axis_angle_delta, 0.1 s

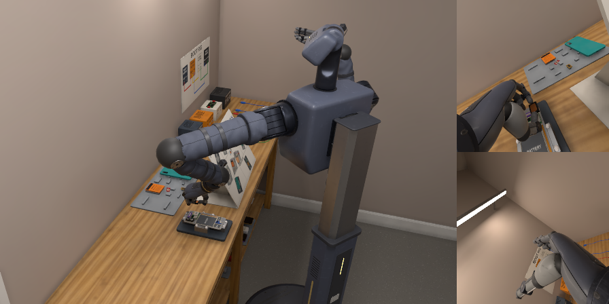R 527 -294 631, 63 77 11, 77 -64 5, 96, tips 15 -12 123, 21 106 124, 4 106 125, -13 107 122, -28 104 102. L 307 358 82, 14 -12 -98, -76 -65 -4, 11, tips 17 -29 107, 18 -64 108, 7 -44 65, -10 -41 58, -22 -41 52. Base. Camera -921 1058 1135, 71 -49 -50, -55 -83 4

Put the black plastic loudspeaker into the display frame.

right position: 0.0 0.0 0.0; rotation: -0.06 -0.99 -0.10 0.1
left position: -5.4 -1.0 -0.9; rotation: 0.78 0.53 -0.34 4.1; gripper: 0.0; thumb: 0.0 -0.2 -0.2; index: 0.1 0.4 -0.1; middle: 0.0 0.0 0.0; ring: 0.0 0.0 0.0; little: 0.0 0.0 0.0
base: 0.0 0.0 0.0
